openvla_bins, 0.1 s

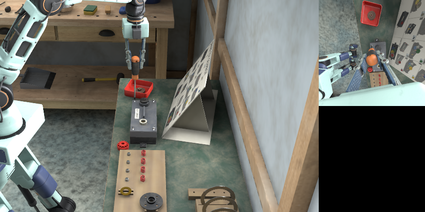R -96 -171 1688, -3 83 55, 98 -7 17, 32. Base. Camera 1051, 3 -83 -56

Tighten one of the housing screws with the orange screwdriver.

128 128 128 126 166 153 42 128 128 128
